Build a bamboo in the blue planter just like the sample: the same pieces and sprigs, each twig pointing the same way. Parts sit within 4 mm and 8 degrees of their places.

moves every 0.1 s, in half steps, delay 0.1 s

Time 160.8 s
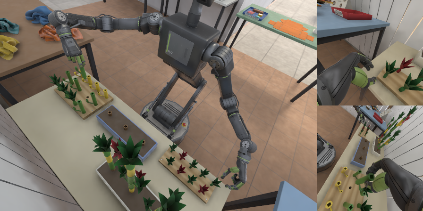C553 R412647426500600500555500417017t515531624i524563625m506563625r490543556l478542551e435627497 L618711291431568475466500594028t515475624i524432625m507432625r490460566l478461560e637678402

R547456466499566498500
R555482454497566497500
R557506447497566497500
R553524445500566497500
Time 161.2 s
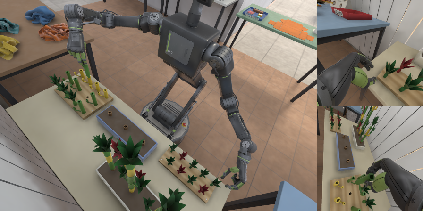C553 R422639417500600499509499400017t515531624i524563625m506563625r490543556l478542551e436624505 L618711291431568475465500594028t515475624i524432625m507432625r490460566l478461560e637678402

R552536443500566497500
R550542445499566498500
R549544446499566498500
R547542447500566500500
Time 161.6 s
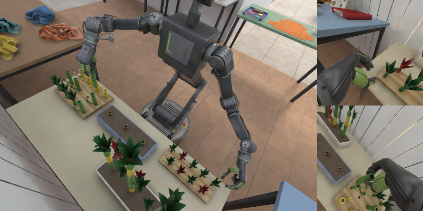C553 R432646407500600499465499406017t515531624i524563625m506563625r490543556l478542551e436628500 L618711291432568475465500594028t515475624i524432625m507432625r490460566l478461560e637678402

R546544446498568501500
R546544446498568501500
R546544449500566500500
R543544451500558500500
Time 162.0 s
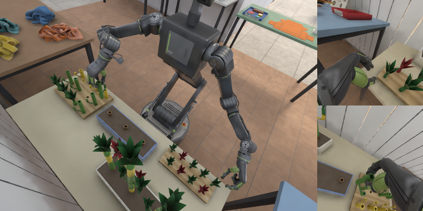C553 R443656393498600498420498440017t515531624i524563625m506563625r490543556l478542551e437635479 L618711291432568475465500594028t515475624i524432625m507432625r490460566l478461560e637678402

R539544454500546500500
R530542467501530502500
R516538484501514502500e515512474
R505526496
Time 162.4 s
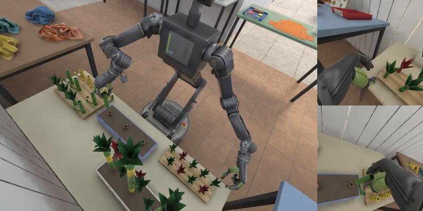C553 R451664385497600498406497465017t515531624i524563625m506563625r490543556l478542551e444641460 L618711291432568475465500594028t515475624i524432625m507432625r490460566l478461560e637678402

hold
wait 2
R498502501
hold
hold
